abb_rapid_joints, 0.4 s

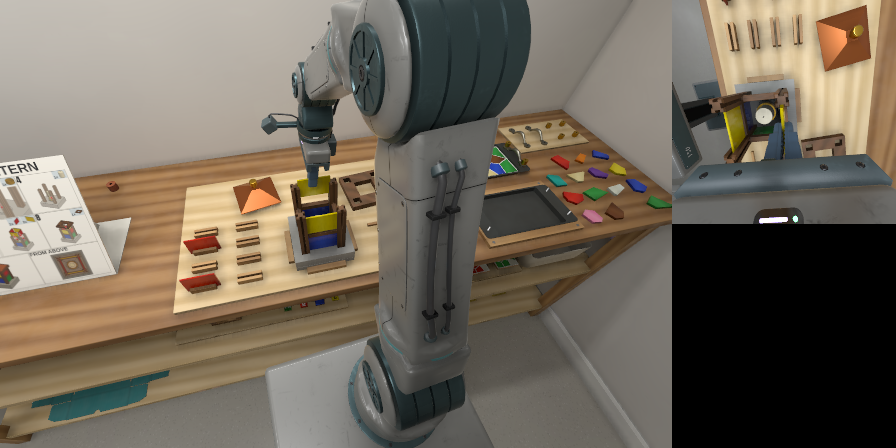R joints -1 14 1 110 6 55 -88, 501 34 201, 1 9 -100, 100 -7 0, 3. Torso joints 527. Camera -4 128 682, 60 -18 -78, -29 -96 0
MoveAbsJ [-0.8,13.9,1.1,110.1,6.1,55.5,-87.6], vmax, fine, tool0;
g_MoveTo 2.8;
Set_torso [527.1];

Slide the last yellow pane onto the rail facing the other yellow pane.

MoveAbsJ [-0.7,16.4,1.3,112.4,6.4,50.6,-88.0], vmax, fine, tool0;
g_MoveTo 0.0;
